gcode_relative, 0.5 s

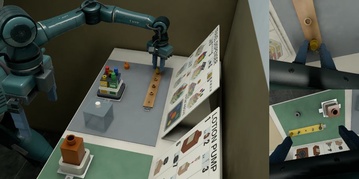R 371 -189 318, 0 0 -100, 0 100 0, 110. L 545 469 41, 0 0 -100, -89 46 0, 27. Base. Camera 681 -582 743, -18 76 -62, 97 23 1

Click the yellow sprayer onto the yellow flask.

T2 G91 G1 X0.2 Y0.3 Z-0.4 A0.0 B0.0 C0.0 S8.3
